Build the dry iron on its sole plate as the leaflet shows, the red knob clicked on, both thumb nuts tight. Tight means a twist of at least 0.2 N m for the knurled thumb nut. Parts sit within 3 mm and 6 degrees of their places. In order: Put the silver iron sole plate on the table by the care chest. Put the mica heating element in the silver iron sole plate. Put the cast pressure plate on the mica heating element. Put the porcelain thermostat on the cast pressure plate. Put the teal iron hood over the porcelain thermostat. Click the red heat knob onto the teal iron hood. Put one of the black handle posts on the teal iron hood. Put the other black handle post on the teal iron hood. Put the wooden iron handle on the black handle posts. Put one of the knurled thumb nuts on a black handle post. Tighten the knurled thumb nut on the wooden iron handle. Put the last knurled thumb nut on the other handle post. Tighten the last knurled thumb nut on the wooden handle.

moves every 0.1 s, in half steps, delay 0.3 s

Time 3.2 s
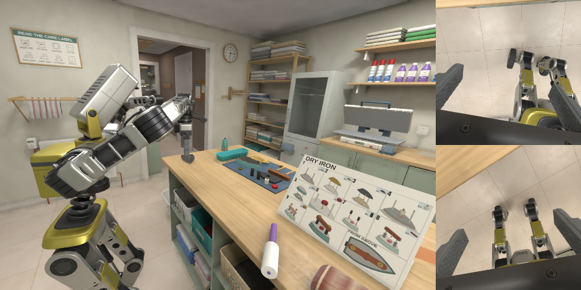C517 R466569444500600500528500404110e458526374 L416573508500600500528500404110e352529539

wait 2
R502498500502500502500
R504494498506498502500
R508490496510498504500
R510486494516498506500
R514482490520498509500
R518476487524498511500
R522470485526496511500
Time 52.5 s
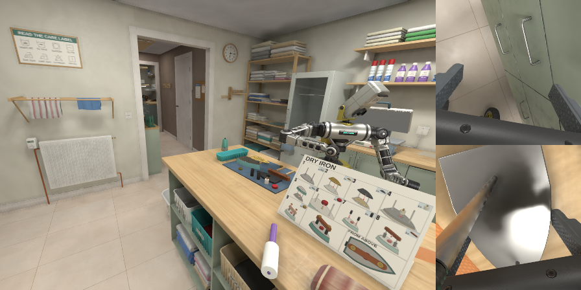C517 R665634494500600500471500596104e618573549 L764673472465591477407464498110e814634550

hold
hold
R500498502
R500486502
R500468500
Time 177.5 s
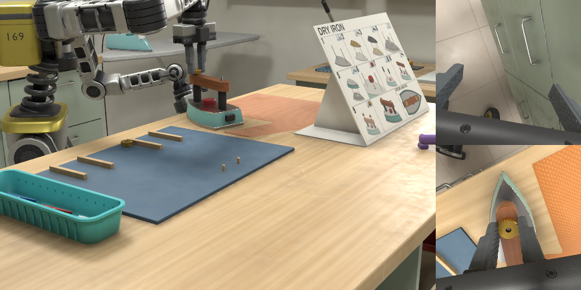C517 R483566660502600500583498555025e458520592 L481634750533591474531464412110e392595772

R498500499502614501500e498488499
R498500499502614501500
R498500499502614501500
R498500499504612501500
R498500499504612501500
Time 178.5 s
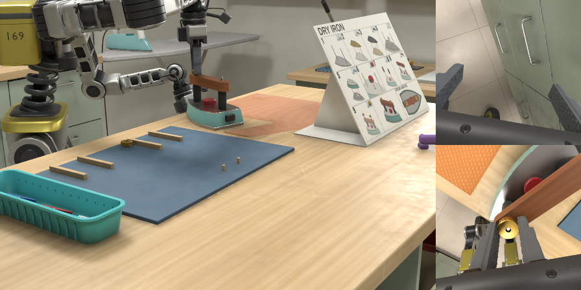C517 R483566659503600500508500400025e457517592 L481634750533591474531464412110e392595772

R498500499504612501500
R500500500504612499500
R500500500504614499500
R500500500504598499500e496488499
R498500499503554499500
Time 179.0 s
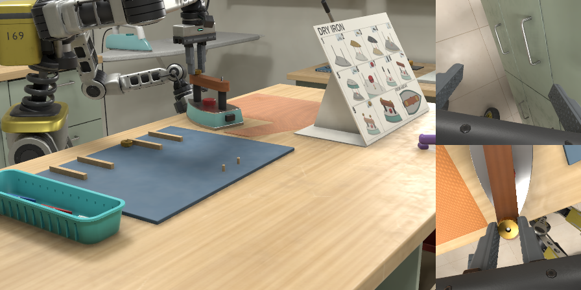C517 R483566659502600500418502442025e457515592 L481634750533591474531464412110e392594772

hold
hold
R498500499501500498511
hold
R500498500500496500500
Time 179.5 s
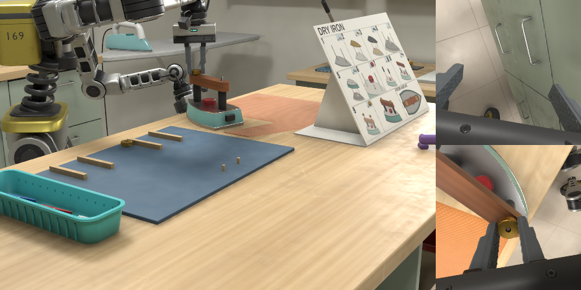C517 R483566659502600501400502504025e457514591 L481634750533591474531464412110e392595772

R502498501498462499500
R502500501498418499500
R500502500496392499500
R500500500496388499500
R500500500498388499500
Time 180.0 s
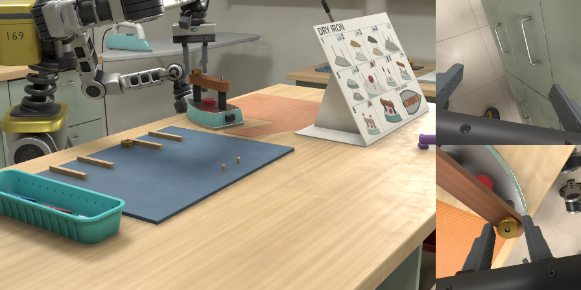C517 R483566659503600501400503494036e457514591 L481634750533591474531464412110e392595772

R500500500497386501500e500500500
R501500498496386501500
R500498500496386499500
R500500500498388499500
R500500500498388499500
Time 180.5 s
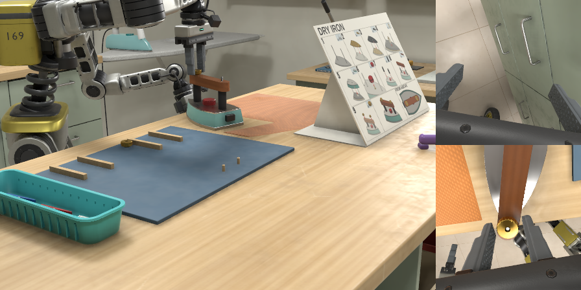C517 R483566659502600501452502412036e457516591 L481634750533591474531464412110e392595772

R500500500496386499500e501500503
R500502500496386499500
R500500500496386499500
R500500500496388501500
R500500500496388501500e502504501
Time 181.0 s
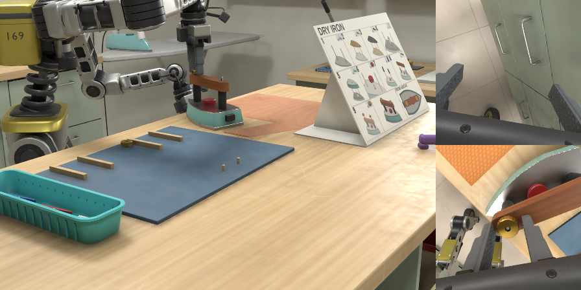C517 R483566659503600501551499414036e457518591 L481634750533591474531464412110e392595772

R500500500498386499500
R500500500498386499500
R500500500496386499500e500500500
R502500501496386499500
R500500500496388499500
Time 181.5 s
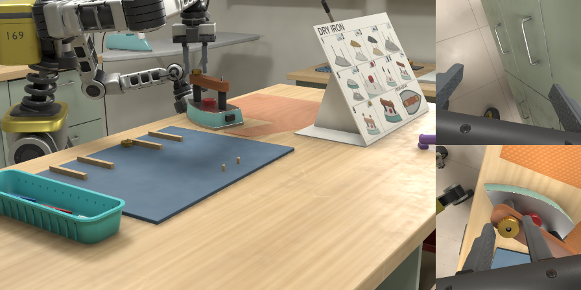C517 R483566659503600501600497500036e458519591 L481634750533591474531464412110e392594772

R500500500498388499500
R500500500497386501500e500500500
R500500500496386501500
R500500500496386499500
R500500500498388499500
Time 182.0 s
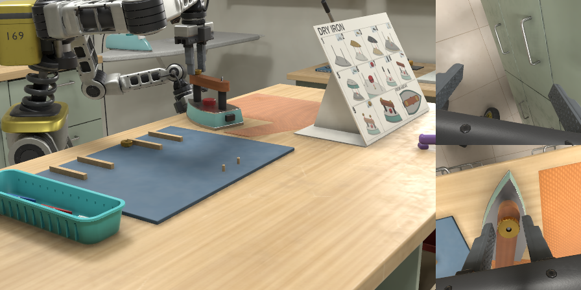C517 R483566659503600501551498586036e458521591 L481634750533591474531464412110e392594772

R500500500498388499500
R500500500496386499500e500498500
R498500499496388499500
R500500500498424499500
R500500500500468500500
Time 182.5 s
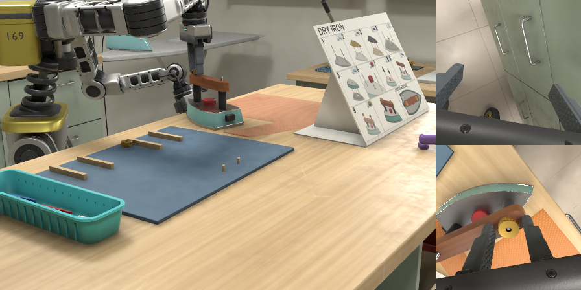C517 R483566659503600501452501588036e458522592 L481634750533591474531464412110e392595772

hold
hold
R500500500500502500464
hold
hold
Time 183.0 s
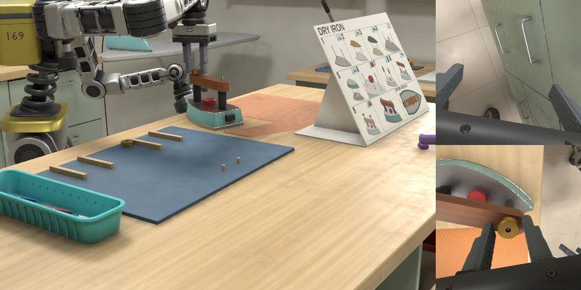C517 R483566659503600501413502549036e458522592 L481634750533591474531464412110e392594772

hold
R500500500500502500500
R500500500502536501500
R500500500502578501500
R500500500502604501500e500494500
R500500500504610501500
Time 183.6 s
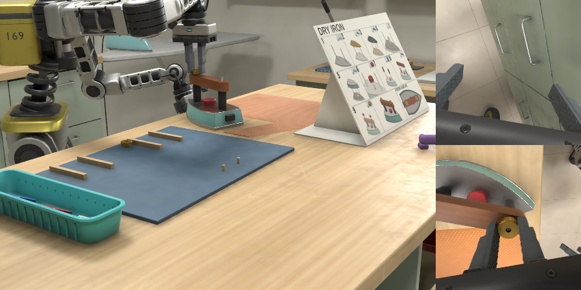C517 R483566659503600500415502552025e458522592 L481634750533591474531464412110e392594772

R500500500504610501500
R500500500504610499500
R500500500504610499500e498492499
R500500500504610499500
R501500498504610501500
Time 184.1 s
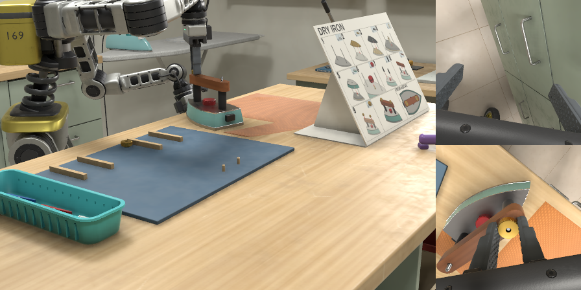C517 R483566659502600500492500600025e458521592 L481634750533591474531464412110e392594772

R501500498504610501500
R501500498504610499500e497494497
R501500498503610499500
R501500498503610499500
R501500498503610499500e498492499
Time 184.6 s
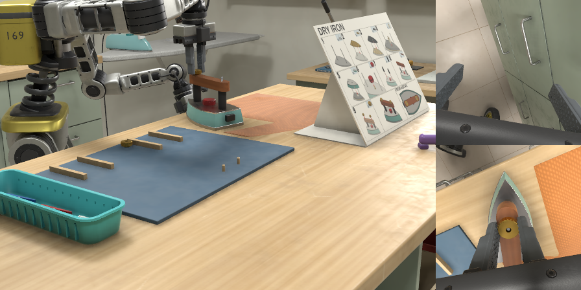C517 R483566660502600500580498560025e458520592 L481634750533591474531464412110e392594772

R499500497503610499500
R499500497502610501500
R499500497502610501500
R499500497504610501500e498492499
R499500497504610501500
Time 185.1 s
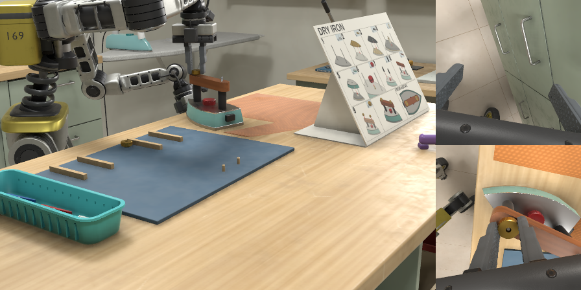C517 R483566660503600500594498465025e458519592 L481634750533591474531464412110e392594772

R498500499504610501500
R498500499502588501500
R498500499502560501500
R500500500500496500500
hold
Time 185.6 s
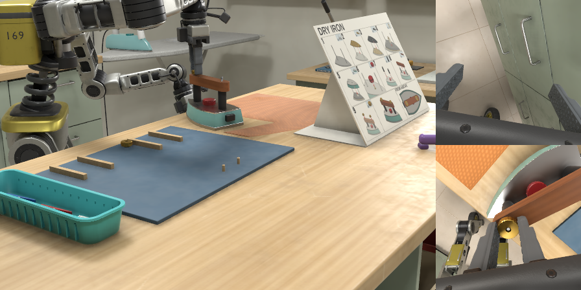C517 R483566659503600500524500403025e457517591 L481634750533591474531464412110e392594772

hold
hold
hold
R500500500500534500500
R500500500502572501500
R500500500502592501500e498490499
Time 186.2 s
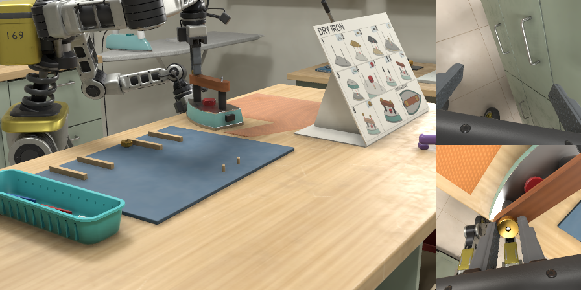C517 R483566659502600501519500402025e457518591 L481634750533591474531464412110e392594772

R500500500502592501500
R500500500502592501500
R500500500503594499500
R501500498503596499500
R501500498503590499500
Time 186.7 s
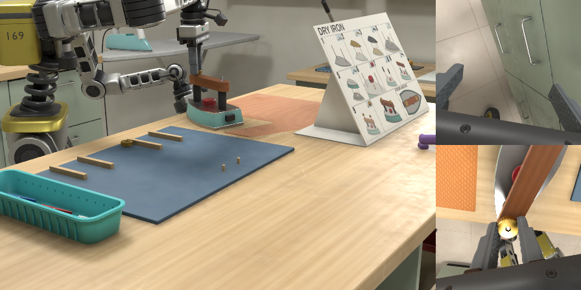C517 R483566660502600500463501407024e457517592 L481634750533591474531464412110e392594772

R501500498502560501500
hold
hold
hold
R500500500502534501500e498490499
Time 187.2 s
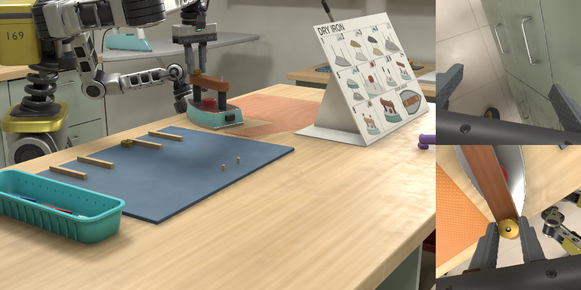C517 R483566659503600500410502457025e457516592 L481634750533591474531464412110e392594772

R500500500503562499500
R500500500501548498500
R500500500500518500500
hold
hold
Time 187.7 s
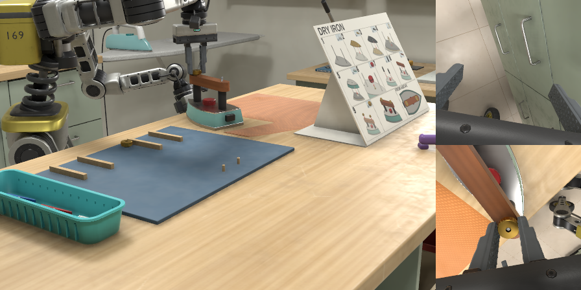C517 R483566659502600500402502479025e457515591 L481634750533591474531464412110e392594772

R500500500500500500513
hold
hold
hold
hold
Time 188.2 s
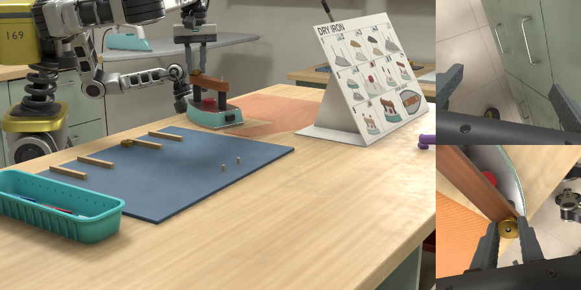C517 R483566659502600500401502487037e457515592 L481634750533591474531464412110e392594772

hold
R500490500
R498476499
R493460489500494500500
R484450473500482500500
R471462449500466500497
R462486429500450500500
R456508421497440501500
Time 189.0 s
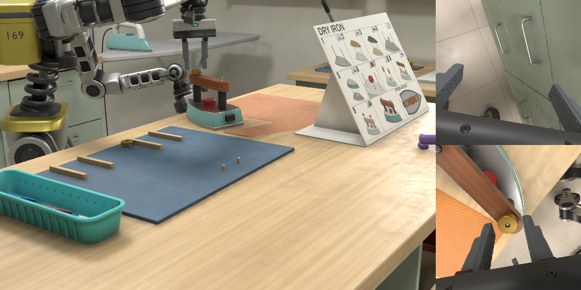C517 R482561659502600500401502486037e456513591 L481634750533591474531464412110e392594772

R458518423497438501500
R461524431497438501500
R465526438497436501500
R468528442497436501500
R470528442497436501500
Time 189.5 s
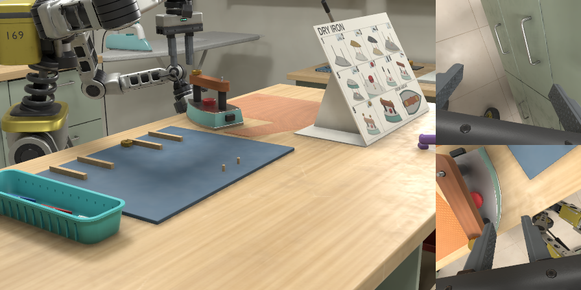C517 R473558641503600501417502444034e443516576 L481634750533591474531464412110e392594772

R469528444499436502500
R469528444499436502500
R469530444497438501500
R467530444497438501500
R468528442499436502500
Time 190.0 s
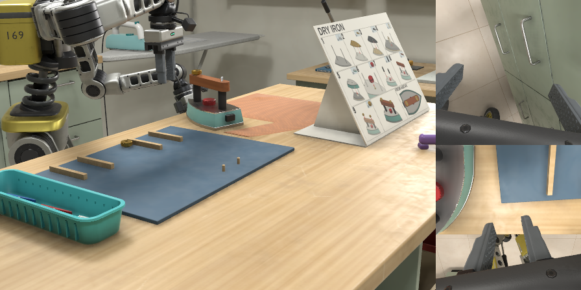C517 R464566625502600501462501408034e425523565 L481634750533591474531464412110e392594772

R468528442499436502500
R469528444498436499500e422516493 Le500502500
R469528444498436499500
R469528444500436500500
R468528442499436502500
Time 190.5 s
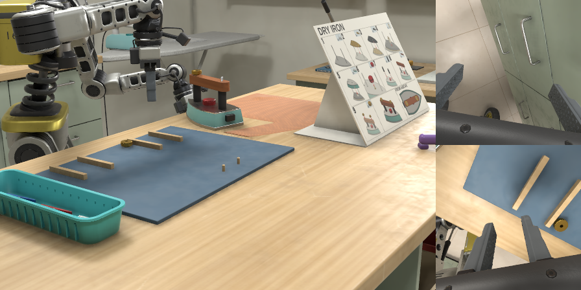C517 R456573610500600501518501402034e404526560 L481634750533591474531464412110e392594772

R469532444499442502500
R472538447499454502500
R476538455500470500500e449504511
R482534468498486499500e465506509
R490524481
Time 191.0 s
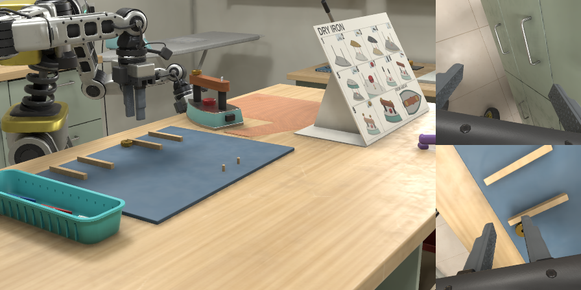C517 R448581595500600501568500427034e384528560 L481634750533591474531464412110e392594772

R496512492
hold
R500500500
hold
R500502500500496500500
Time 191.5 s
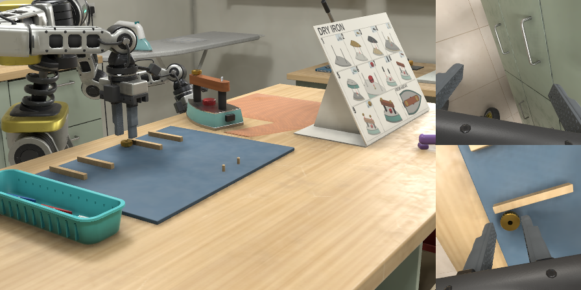C517 R444589588500600500578500437034e377528562 L481634750533591474531464412110e392594772

R501506498500490500500
R501512496500488500500
R501518498500488500500
R501518498500490500500
R498516499
R500512500
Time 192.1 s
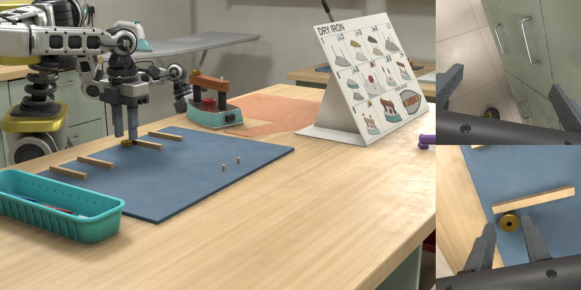C517 R444590587500600500581500441034e377528562 L481634750533591474531464412110e392594772

hold
hold
hold
R500500500500500500476
hold
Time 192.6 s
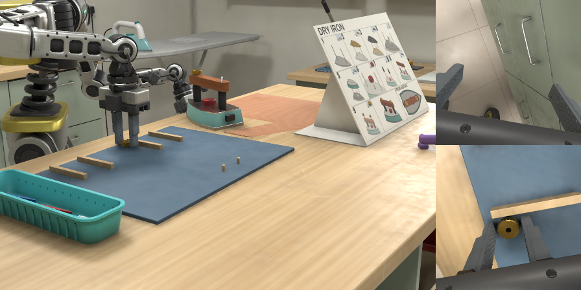C517 R444594587500600500583500445034e377528562 L481634750533591474531464412110e392594772

hold
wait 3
R500482500
R502462501500498500500
R509438510500484500500
R520424520500468500500e528508493
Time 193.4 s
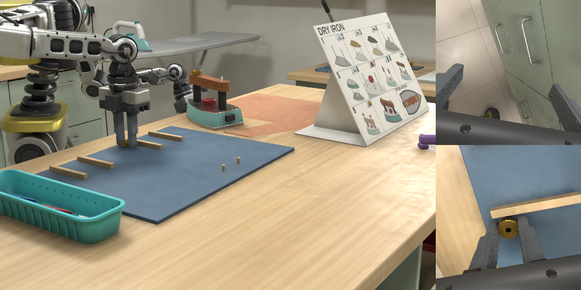C517 R444594587500600500583500445025e377528562 L481634750533591474531464412110e392594772

R532434529500452500500e549506488
R539452533502442501500e562498488
R540466538501436503500e568494488
R541468538500436500500e568496495
R541470538500436500500
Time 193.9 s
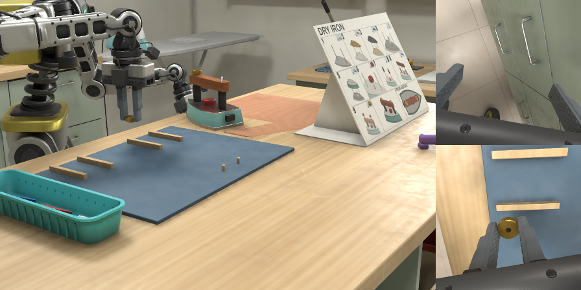C517 R448579591500600500593499464025e382528561 L481634750533591474531464412110e392594772

R542468536501436498500
R540470536500436500500
R541470538500436500500
R541468538500438500500
R541468538501438498500
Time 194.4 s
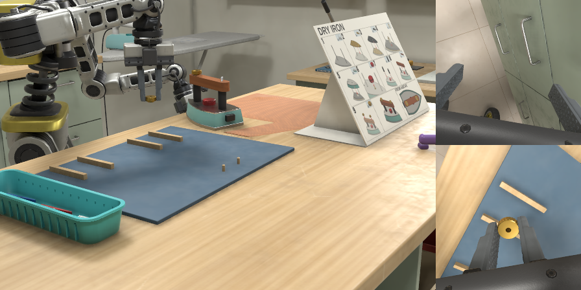C517 R459570601500600500598500522025e401527559 L481634750533591474531464412110e392594772

R541470538501436498500
R543472539500436500500
R550474545500436500500
R558476553500436500500
R569482563500438500500e584480545
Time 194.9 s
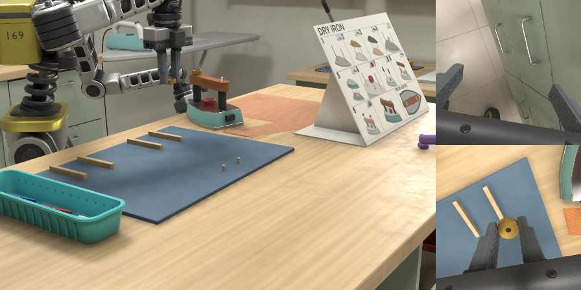C517 R469562611500600500569500572025e418523563 L481634750533591474531464412110e392594772

R577490570501442498500e583476553
R577494570501448498500e579486558
R571500564501456498500e570492559
R548514543501472498500
R526522522501486498500
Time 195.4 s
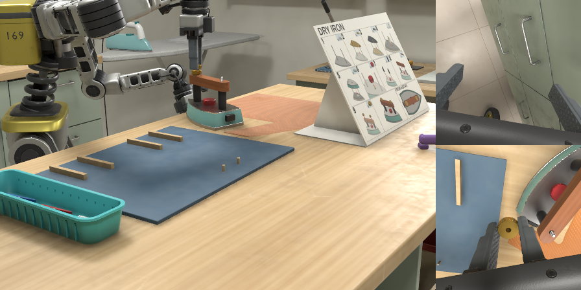C517 R486556626499600500519500598025e440519573 L481634750533591474531464412110e392594772

R509520505
R502514501
R500508500500500500500
hold
hold
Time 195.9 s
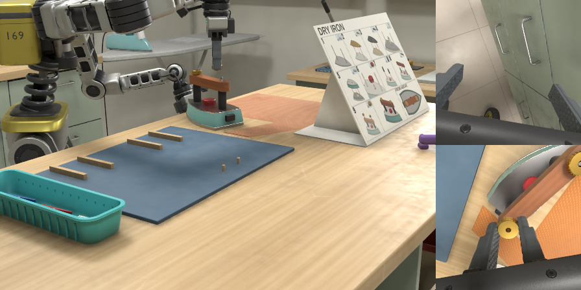C517 R497559636500600500495500600025e450519583 L481634750533591474531464412110e392594772

hold
R502500501
R506502500
R508504501
R511504500
R511504500
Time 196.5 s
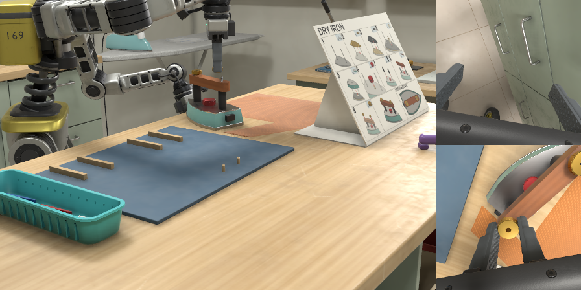C517 R497560636500600500495500600025e450519582 L481634750533591474531464412110e392594772

R508506501
R504508501
R502508501
R500510500
R500510500
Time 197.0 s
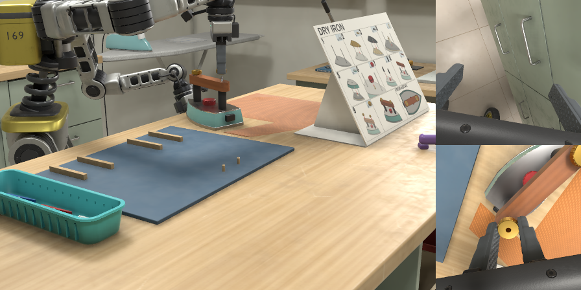C517 R499562636500600500495500600025e451519584 L481634750533591474531464412110e392594772

R500510500
R500510500
R500508500
hold
hold
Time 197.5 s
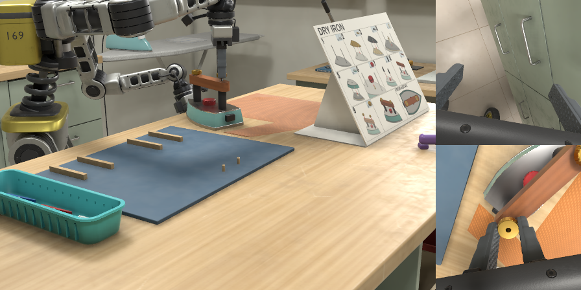C517 R500565636500600500495500600025e451520583 L481634750533591474531464412110e392594772

R500502500500544500500
R500502500500588500500
R500502500500608500500e498492499
R500502500500610500500
R500502500500610500500
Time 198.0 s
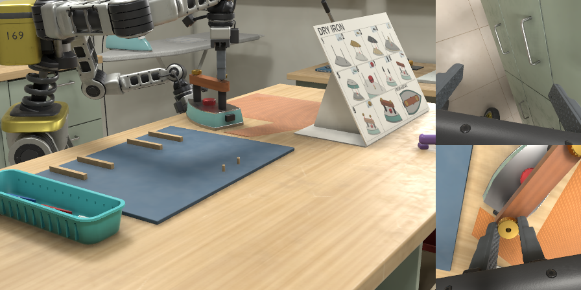C517 R500565636500600500516500599025e451521583 L481634750533591474531464412110e392594772

R500502500500608500500
R500502500500608500500
R500502500500610500500e500496500
R500502500500610500500
R500502500500610500500
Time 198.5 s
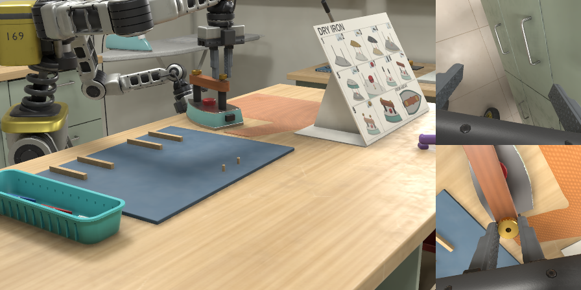C517 R500565636500600500592500540025e451520583 L481634750533591474531464412110e392595772

R500502500500610500500e498494499
R498502499500610500500
R498502499500610500500
R498502499500608500500
R498502499500608500500e500498500
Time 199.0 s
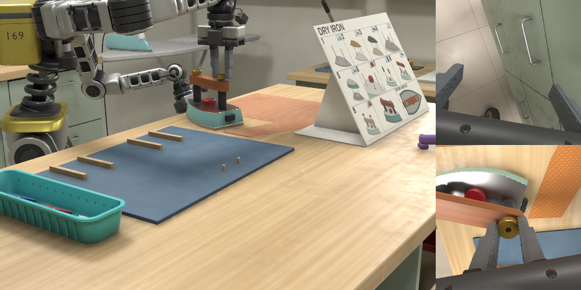C517 R500565636500600500583500444025e451519583 L481634750533591474531464412110e392594772

R498502499500610500500
R498502499500610500500
R498502499500610500500e498492499
R498502499500610500500
R498502499500608500500
